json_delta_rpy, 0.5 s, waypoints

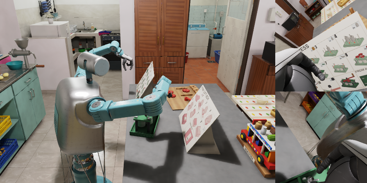R 404 -224 161, 0 0 -100, -99 12 0, 10, tips 15 28 124, 15 64 125, 7 43 74. L 498 328 283, 0 0 -100, -100 1 0, 15, tips 15 -25 124, 15 -68 125, 6 -44 74. Base. Camera -164 -1285 854, 38 83 -41, 91 -42 -1

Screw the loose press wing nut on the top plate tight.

{"right": {"position": {"x": 0.9, "y": -1.0, "z": -3.7}, "rotation": {"roll": -0.1, "pitch": 0.0, "yaw": -3.1}, "grip": 0.09, "thumb": {"thumb_x": -0.6, "thumb_y": 1.5, "thumb_z": 0.6}, "index": {"index_x": -0.4, "index_y": 0.0, "index_z": 0.5}, "middle": {"middle_x": -0.1, "middle_y": 0.0, "middle_z": 0.0}}, "left": {"position": {"x": 0.0, "y": -0.4, "z": 0.0}, "thumb": {"thumb_x": -0.4, "thumb_y": 0.2, "thumb_z": 0.0}, "index": {"index_x": 0.1, "index_y": 0.6, "index_z": -0.2}, "middle": {"middle_x": -0.4, "middle_y": 0.0, "middle_z": 0.5}}, "base": {"forward": 0.2, "left": 0.1, "turn_left": 0.0}}
